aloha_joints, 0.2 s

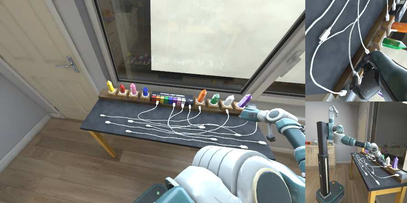R joints -60 42 63 74 88 -41 -111, 87 -786 91, -1 -75 -66, 85 34 -40, 1, tips 19 35 106, 19 58 108, 7 45 63, -10 42 56, -22 42 51. Torso joints 774. Base. Head -35 48. Camera 113 -52 694, 55 -38 -74, -57 -82 0
[-1.044, 0.731, 1.094, 1.284, 1.538, -0.721, -1.946, 0.01, 0.019, 0.035, 0.106, 0.019, 0.058, 0.108, 0.007, 0.045, 0.063, -0.010, 0.042, 0.056, -0.022, 0.042, 0.051, 0.774, 0.000, 0.000, 0.000, -0.608, 0.838]

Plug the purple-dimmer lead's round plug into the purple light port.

[-0.972, 0.760, 1.141, 1.193, 1.552, -0.877, -2.182, 0.00, 0.021, 0.058, 0.091, 0.023, 0.037, 0.092, 0.007, 0.044, 0.063, -0.010, 0.042, 0.056, -0.022, 0.042, 0.051, 0.773, 0.000, 0.000, 0.000, -0.608, 0.838]
